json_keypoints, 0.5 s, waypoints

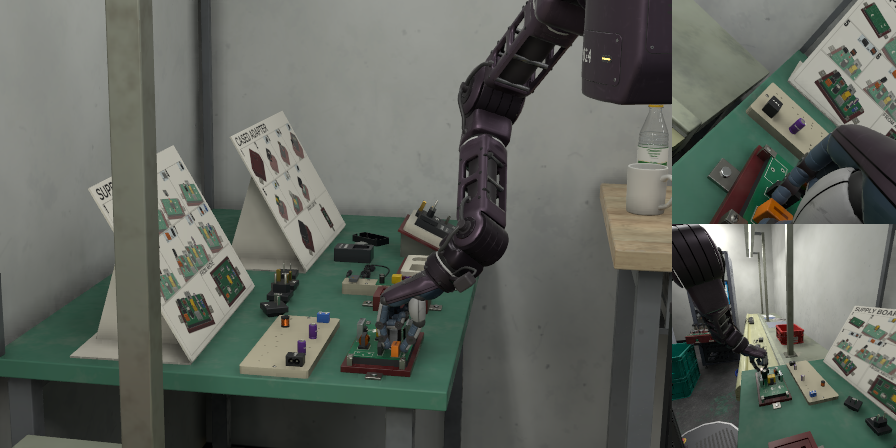R 308 -255 41, 12 -4 -99, 93 -36 12, 5, tips 13 27 104, 13 52 105, 6 37 57, -9 35 51, -18 34 46. Base. Camera 642 1290 579, -15 -96 -22, -99 15 1
{"arm": {"points": [293.9, -250.3, 160.0, 296.2, -250.5, 39.4, 319.5, -259.5, 42.5], "thumb": [12.9, 26.7, 104.2], "index": [13.2, 51.9, 105.1], "middle": [5.7, 37.0, 57.2], "ring": [-8.6, 34.8, 51.1], "little": [-18.3, 33.5, 46.2]}, "base": [0.0, 0.0, 0.000]}

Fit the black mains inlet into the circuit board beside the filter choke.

{"arm": {"points": [312.6, -254.0, 181.1, 314.4, -254.2, 60.1, 345.4, -257.8, 64.7], "thumb": [12.0, 21.2, 104.1], "index": [12.3, 57.5, 105.1], "middle": [4.7, 36.8, 61.7], "ring": [-8.6, 34.1, 54.6], "little": [-18.5, 33.4, 47.7]}}
